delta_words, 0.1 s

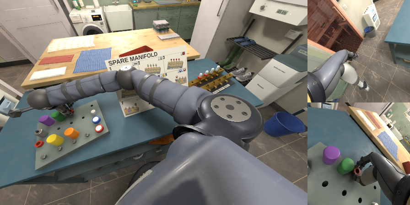R -462 477 307, 0 100 -1, -55 1 83, 20, tips 15 29 124, 24 64 125, 6 64 125, -9 41 62, -21 40 55. L -568 281 -297, 0 100 0, 96 0 -27, 96, tips 15 12 123, 21 -106 124, 4 -106 125, -13 -107 122, -28 -104 102. Base. Head -45 52. Camera 520, 0 79 61, 100 0 0

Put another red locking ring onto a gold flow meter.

R right 7 up 17 tipaway 0 close 15t501516495i499492497m500492497r500500498l500500498 L right 0 B500500500
